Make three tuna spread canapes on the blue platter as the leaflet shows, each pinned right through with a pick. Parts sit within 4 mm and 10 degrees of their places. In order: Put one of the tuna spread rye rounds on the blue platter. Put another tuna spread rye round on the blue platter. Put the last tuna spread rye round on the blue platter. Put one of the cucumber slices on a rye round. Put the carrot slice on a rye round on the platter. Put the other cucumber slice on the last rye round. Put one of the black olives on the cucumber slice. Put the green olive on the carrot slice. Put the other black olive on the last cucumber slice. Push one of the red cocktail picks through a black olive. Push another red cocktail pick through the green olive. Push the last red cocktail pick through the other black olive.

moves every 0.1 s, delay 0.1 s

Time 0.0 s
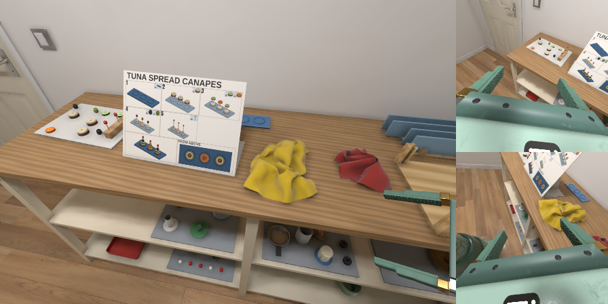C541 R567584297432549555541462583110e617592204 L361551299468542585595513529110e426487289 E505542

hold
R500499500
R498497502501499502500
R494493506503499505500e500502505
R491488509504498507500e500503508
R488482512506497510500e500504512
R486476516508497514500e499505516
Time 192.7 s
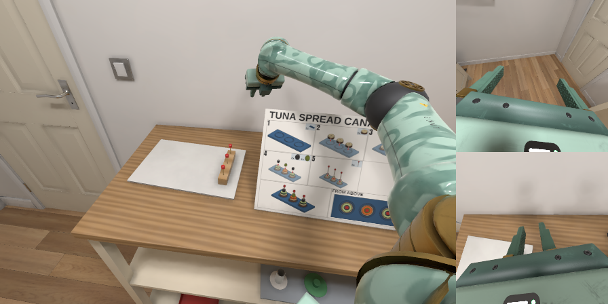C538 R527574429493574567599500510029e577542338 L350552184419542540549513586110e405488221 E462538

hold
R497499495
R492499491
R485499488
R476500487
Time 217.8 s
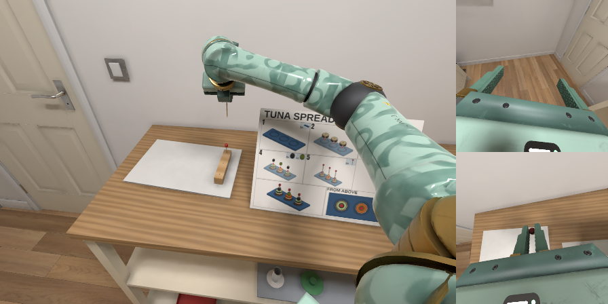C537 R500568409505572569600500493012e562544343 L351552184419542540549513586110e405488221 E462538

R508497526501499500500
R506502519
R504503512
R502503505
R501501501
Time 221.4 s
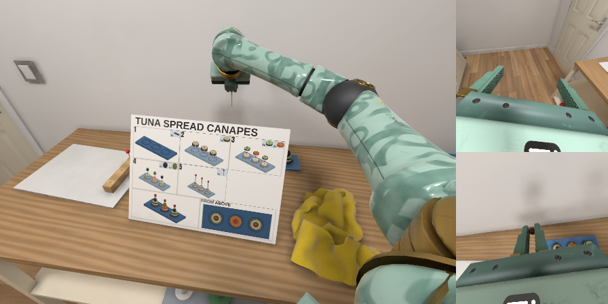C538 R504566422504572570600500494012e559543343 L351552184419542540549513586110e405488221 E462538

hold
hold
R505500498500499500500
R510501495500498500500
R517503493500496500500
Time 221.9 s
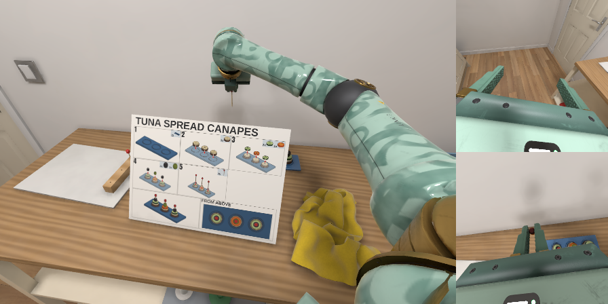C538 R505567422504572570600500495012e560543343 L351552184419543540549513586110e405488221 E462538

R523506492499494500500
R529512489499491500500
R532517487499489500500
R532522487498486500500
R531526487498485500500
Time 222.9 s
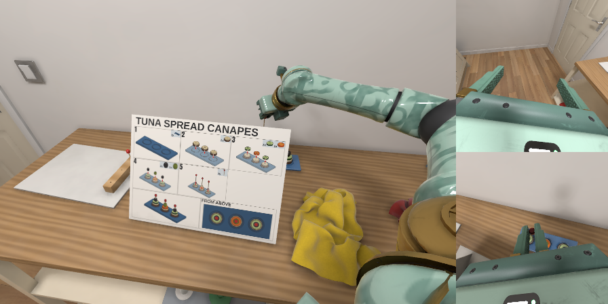C537 R533587410476573564593500536012e598545326 L351552184419542540549513586110e405488221 E462538

R512523494499493500500
R508517496499496500500
R505511497500498500500
R503505498
hold
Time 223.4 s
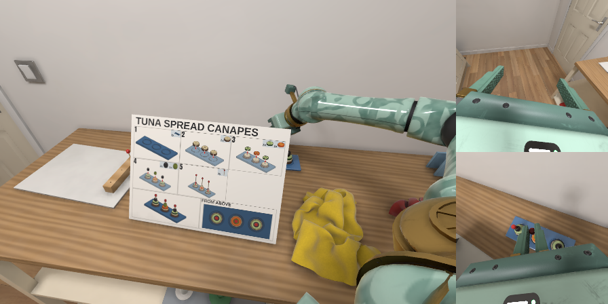C538 R539598407469574560589500546012e603544321 L351552184419542540549513586110e405488221 E462538

hold
R500500500
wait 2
R500502500
R500505500
R500506500
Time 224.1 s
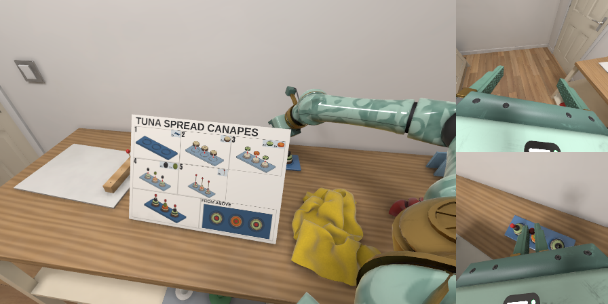C537 R539600407469574560589500546012e603544321 L351552184419542540549513586110e405488221 E462538

R500507500
R500510500
R500512499
R500514499
R500515500
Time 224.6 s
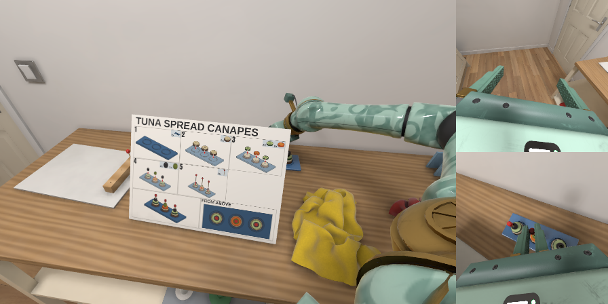C538 R539605407469574560589500546012e602546322 L351552184419542540549513586110e405488221 E462538

R500514500
R501513500
R501511500
R500508500
R500505500
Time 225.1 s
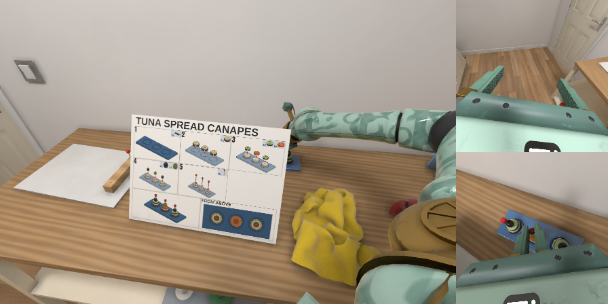C538 R539612408469574560589500546012e601548323 L351552184419542540549513586110e405488221 E462538

R500502500500500500510
R500501500
R500500500500500500507
hold
hold
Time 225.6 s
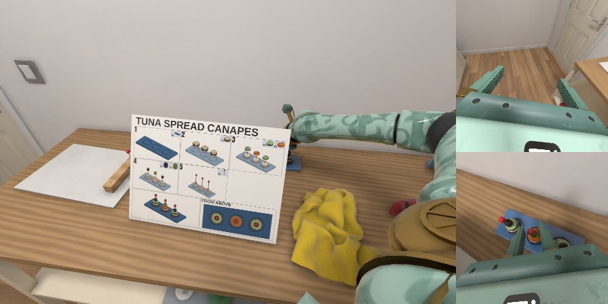C538 R539614408469574560589500546029e600548324 L351552184419542540549513586110e405488221 E462538

hold
R500494499
R500488499
R501481500
R501474500
R501466501500504500500
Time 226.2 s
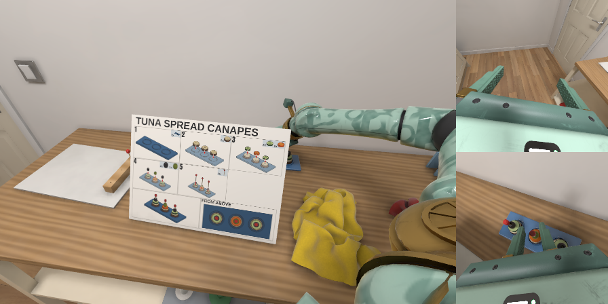C538 R539608408469574560589500546029e601547323 L351552184419542540549513586110e405488221 E462538

R501460502500508500500
R502457502501511500500
R503457503501514500500
R504459504501515500500
R504460505501515501500
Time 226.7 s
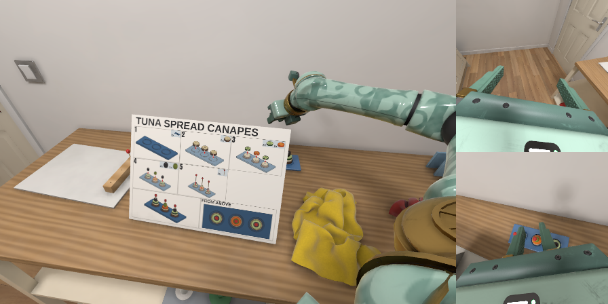C537 R540586409480573566596500529029e603544322 L351552184419542540549513586110e405488221 E462538

R505460507501515501500
R505462509501513500500
R506469511501509500500
R506478512500506500500e491496508
R506490510
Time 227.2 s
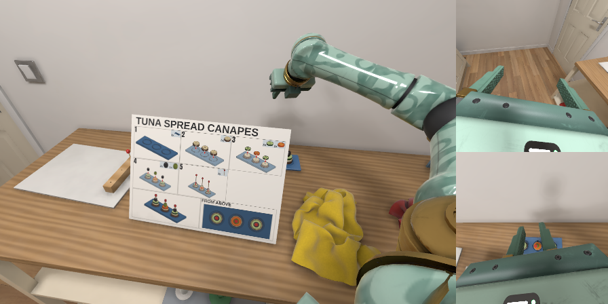C538 R543567413494572569600501507029e598543326 L351552184419542540549513586110e405488221 E462538

R505499508
hold
hold
R500500500
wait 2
B501502500
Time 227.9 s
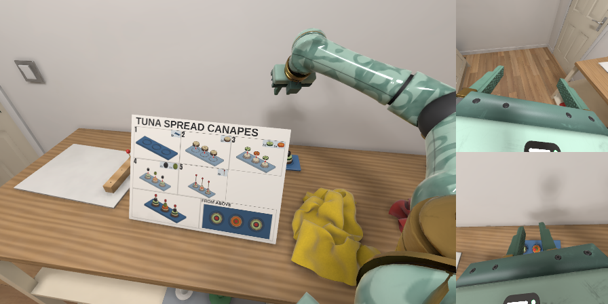C537 R545566416496572569600500506029e596543328 L350552184419542540549513586110e405488221 E462538

B504505500
B507508500
B509512500
B511515500
B514519500
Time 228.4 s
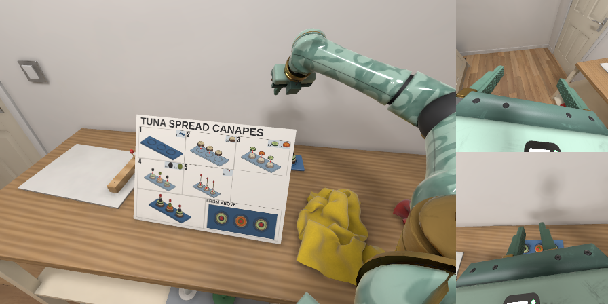C538 R545566416496572569600500506029e596543327 L350552184419542540549513586110e405488221 E462538

B517522500
B519525500
B521528500
B523530500
B525533500
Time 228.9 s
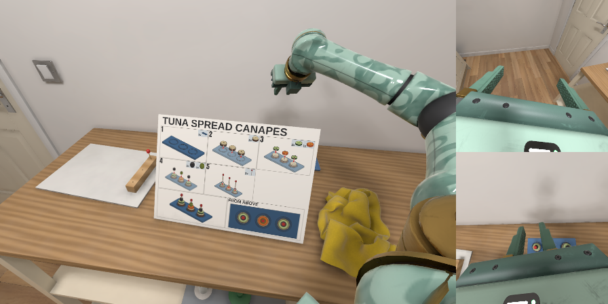C538 R545566416496572569600500506029e596543327 L350552184419542540549513586110e405488221 E462538

B526535500
B528537500
B529539500
B530540500
B531540500
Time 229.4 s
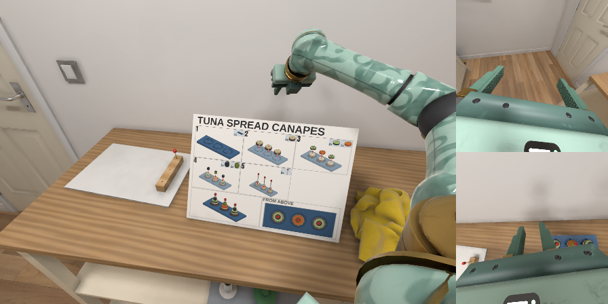C538 R545566416496572569600500506029e596543328 L350552184419542540549513586110e405488221 E462538

B532541499
B532542499
B532543500
B532542500
B531541500
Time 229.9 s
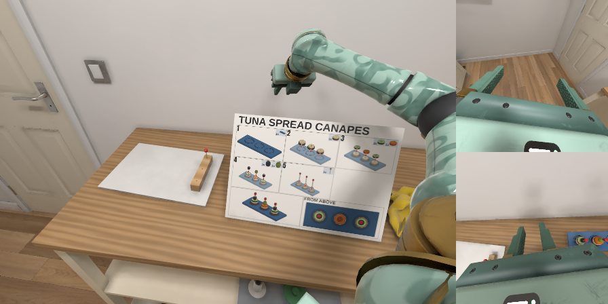C538 R545566416496572569600500506029e596543327 L350552184419542540549513586110e405488221 E462538

B531541500
B530540500
B529538500
B528537500
B526535500
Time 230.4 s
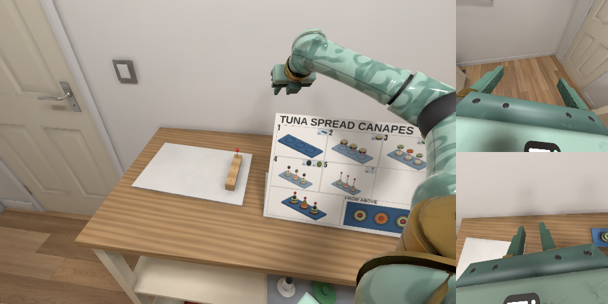C537 R545566416496572569600500506029e596543328 L351552184419543540549513586110e405488221 E462538

B524532500
B523530500
B521528500
B518524500
B516521500
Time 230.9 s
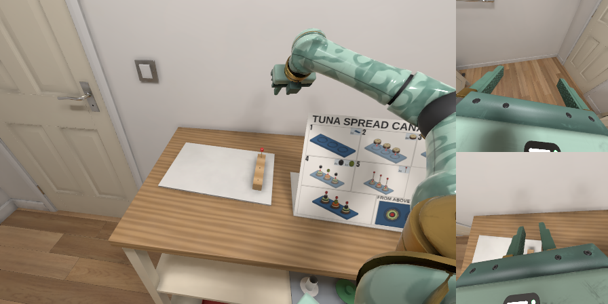C538 R545566416496572569600500506029e596543328 L351552184419543540549513586110e405488221 E462538

B514518500
B511515500
B509512500
R501499499 B506508500
B503504500
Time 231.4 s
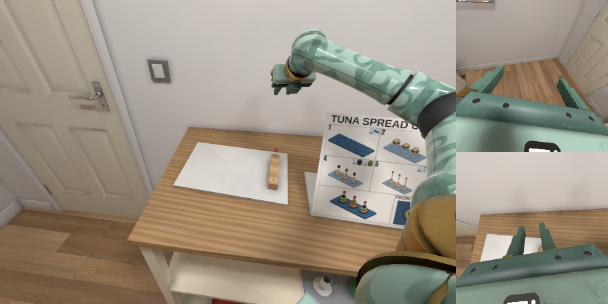C538 R545566416496572569600500506029e596543328 L351552184419543540549513586110e405488221 E462538

hold
hold
hold
hold
R500501495
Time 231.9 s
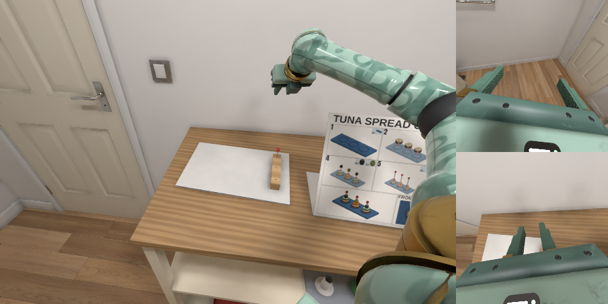C538 R545566416496572569600500506029e596543328 L350552184419542540549513586110e405488221 E462538

R501505490500501500500
R501511486500502500500
R501519484500502500500
R501528482500503500500
R501535482501505500500
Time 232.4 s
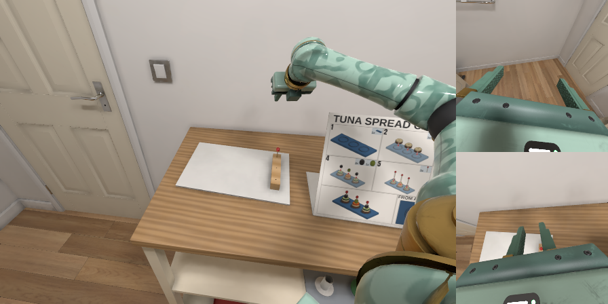C537 R545571411497572570600500504029e599543325 L350552184419542540549513586110e405488221 E462538

R501539484501506500500
R501541486500506500500
R501541487500506500500
R501539489500505500500
R501533492500504500500
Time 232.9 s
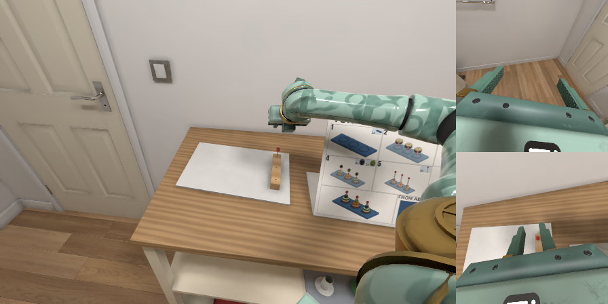C538 R545592403505571570600500492029e601545323 L350552184419543540549513586110e405488221 E462538

R501526494500503500500
R501518496
R500512497
R500506498
hold
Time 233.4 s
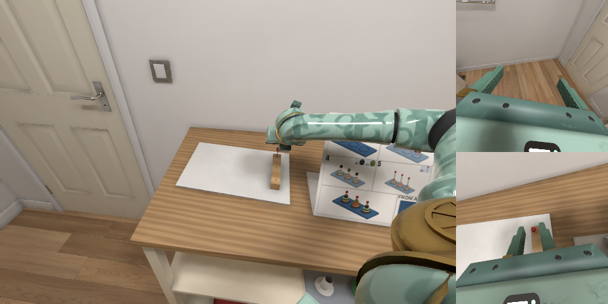C538 R546605400508571570599500488029e600548324 L350552184419543540549513586110e405488221 E462538

hold
hold
R501503505
R502509510
R502514508
R501516504
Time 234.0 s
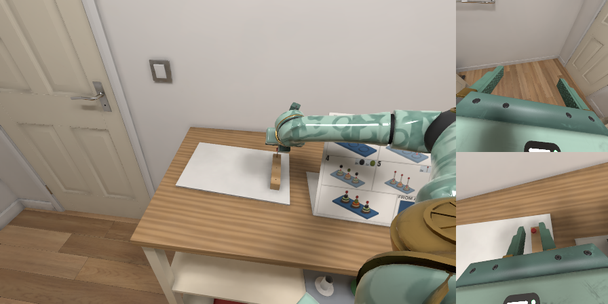C537 R546608402508571570599500488029e599549325 L350552184419542540549513586110e405488221 E462538

R501514501
R501510500
R500506500
hold
R500500500
